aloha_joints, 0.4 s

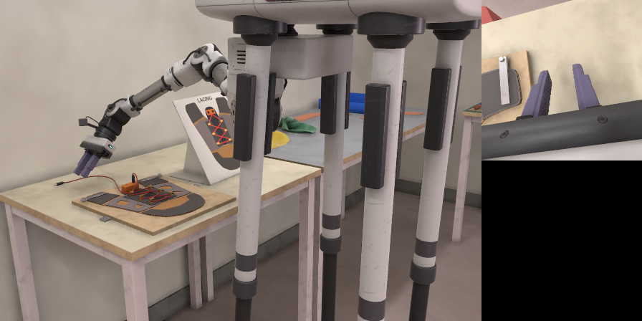R joints 33 108 -129 76 -6 49 -94, 845 111 68, 2 70 -72, 100 -1 1, 29. Torso joints 624. Base. Camera -489 922 516, 62 -74 -27, -77 -64 -2
[0.583, 1.880, -2.244, 1.333, -0.107, 0.849, -1.645, 0.26, 0.624, 0.000, 0.000, 0.000]

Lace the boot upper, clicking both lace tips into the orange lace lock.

[0.583, 1.881, -2.244, 1.335, -0.107, 0.849, -1.644, 0.26, 0.624, 0.082, -0.006, -0.002]
